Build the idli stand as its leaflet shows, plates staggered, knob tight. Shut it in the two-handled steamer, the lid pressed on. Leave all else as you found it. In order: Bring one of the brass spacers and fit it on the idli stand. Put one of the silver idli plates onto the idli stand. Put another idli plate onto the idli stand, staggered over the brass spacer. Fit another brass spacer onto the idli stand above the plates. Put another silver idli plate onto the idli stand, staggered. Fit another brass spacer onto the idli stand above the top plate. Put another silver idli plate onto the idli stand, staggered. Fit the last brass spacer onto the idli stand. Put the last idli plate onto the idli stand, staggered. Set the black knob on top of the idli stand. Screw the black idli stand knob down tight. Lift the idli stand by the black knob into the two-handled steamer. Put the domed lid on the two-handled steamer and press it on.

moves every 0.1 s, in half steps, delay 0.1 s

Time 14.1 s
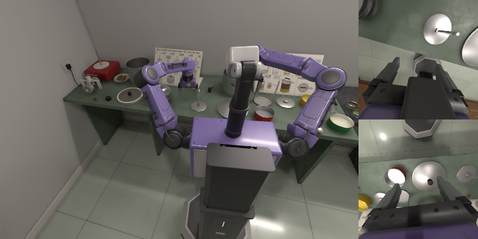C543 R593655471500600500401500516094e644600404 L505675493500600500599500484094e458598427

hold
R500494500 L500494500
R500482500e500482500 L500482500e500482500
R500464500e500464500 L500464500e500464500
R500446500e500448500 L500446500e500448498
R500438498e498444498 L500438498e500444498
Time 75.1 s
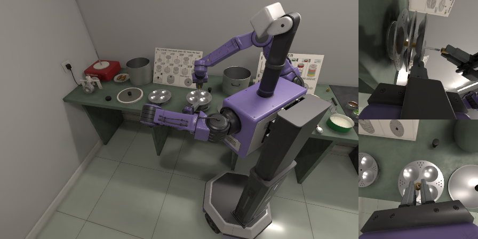C543 R525671513500590543600500500017e595578474 L521692494557500582500400500003e461629400

R500512500e496504502 L500502498
Re498502500 L496502496
L486500482
L474498467500498500540
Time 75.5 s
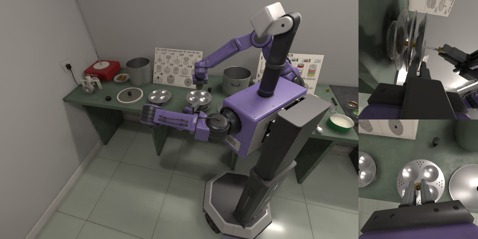C543 R525673513500591542600500500017e594579475 L521692493557500582500400500013e461630400

R500498500 L461486457500492498540
R500498500500500500500 L450474460498486498514
L432472480498474498500
L415478506498464498500
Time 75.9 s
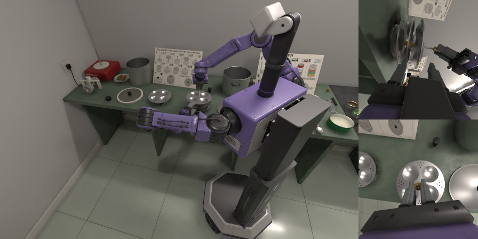C543 R525673513500591542600500500017e594579475 L514690487553500585499400501056e459627392

L403490533498458498500
L399494551498456498500
L398492562498456498500e500512502
L398488566498456500500
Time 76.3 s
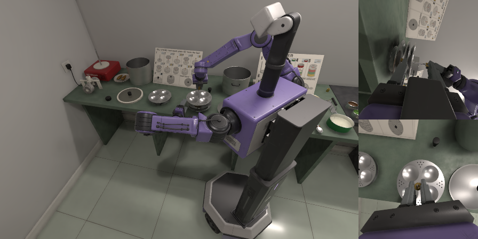C543 R525673513500591542600500500017e594579475 L497688492531500595498400501056e458627386

L395480568498456500500
L391474568498454500500
L384476563498454502500
L378482558500454502500
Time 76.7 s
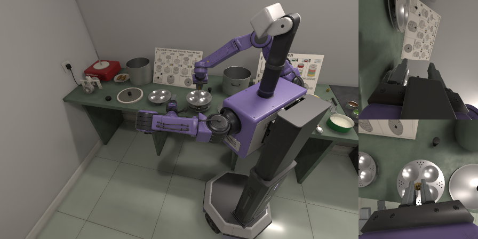C543 R525673513500591542600500500017e594579475 L479684503506501600497400502056e458627388

L375494552500456504500
L380506544500456504500
L399520536500458504500
L424526529500462504500
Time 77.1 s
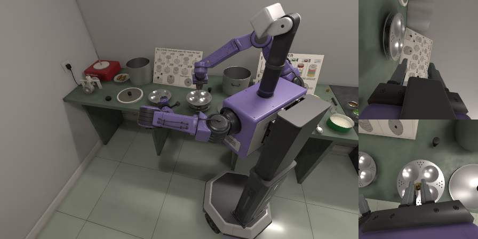C543 R525673513500591542600500500017e594579475 L461683511483502599498400501056e460627395

L455522519500474502500
hold
L496504502500494500500
hold
